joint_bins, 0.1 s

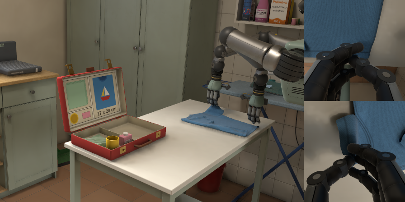R joints 100 21 -114 85 -72 10 62, 584 -138 73, 1 -3 -100, -1 100 -3, 0, tips 0 -9 144, 23 -1 144, 0 8 149, -23 -5 144. L joints 106 -12 -114 113 -58 3 -57, 308 -102 48, 0 -3 -100, 1 -100 3, 0, tips 0 -1 142, 23 5 144, 0 -11 149, -23 4 144. Torso joints 687. Base. Camera -353 1699 662, 58 -76 -28, -78 -62 6

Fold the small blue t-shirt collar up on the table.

130 124 128 127 126 130 131 0 128 128 128 128 128 128 128 128 128 128 128 128 129 131 129 133 129 124 130 0 128 138 133 128 120 130 128 123 131 128 121 131 128 128 128 128
